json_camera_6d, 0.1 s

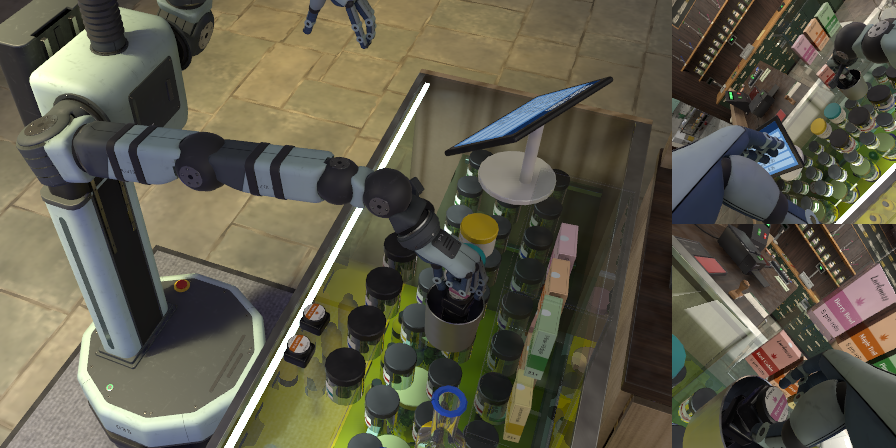R 188 98 1109, 15 74 66, 88 21 -43, 29, tips 12 10 105, 12 68 106, 5 37 58, -8 35 50. L 1 -301 1162, 0 69 72, -93 -27 26, 81, tips 13 10 103, 18 -89 104, 3 -89 105, -11 -90 102. Camera 975, 0 -69 -72
{"right": {"position": [0.188, 0.098, 1.109], "rotation": [0.456, -0.643, 0.616, 0.878, 0.211, -0.430], "gripper": 0.029, "thumb": [0.012, 0.010, 0.105], "index": [0.012, 0.068, 0.106], "middle": [0.005, 0.037, 0.058], "ring": [-0.008, 0.035, 0.050]}, "left": {"position": [0.001, -0.301, 1.162], "rotation": [-0.378, 0.668, -0.641, -0.926, -0.271, 0.263], "gripper": 0.081, "thumb": [0.013, 0.010, 0.103], "index": [0.018, -0.089, 0.104], "middle": [0.003, -0.089, 0.105], "ring": [-0.011, -0.090, 0.102]}}

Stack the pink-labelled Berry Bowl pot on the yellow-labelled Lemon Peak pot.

{"right": {"position": [0.187, 0.089, 1.099], "rotation": [0.456, -0.641, 0.618, 0.877, 0.203, -0.436], "gripper": 0.030, "thumb": [0.013, 0.010, 0.105], "index": [0.012, 0.068, 0.106], "middle": [0.005, 0.037, 0.061], "ring": [-0.008, 0.034, 0.054]}, "left": {"position": [0.001, -0.301, 1.162], "rotation": [-0.378, 0.668, -0.641, -0.926, -0.271, 0.264], "gripper": 0.081, "thumb": [0.013, 0.010, 0.103], "index": [0.018, -0.089, 0.104], "middle": [0.003, -0.089, 0.105], "ring": [-0.011, -0.090, 0.102]}}
